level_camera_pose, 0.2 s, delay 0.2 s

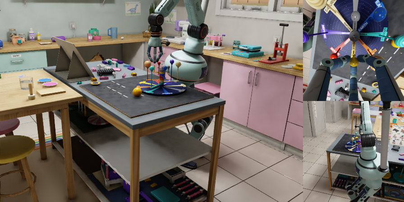R 30 383 1848, 0 100 1, -87 0 -49, 19, tips 0 -16 146, 16 10 146, -15 9 146. Base. Camera 1331, 1 34 94, 100 -2 0
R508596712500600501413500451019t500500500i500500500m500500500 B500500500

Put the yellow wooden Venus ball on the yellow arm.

R508599712500600501413500451005t500507497i491495495m508494496
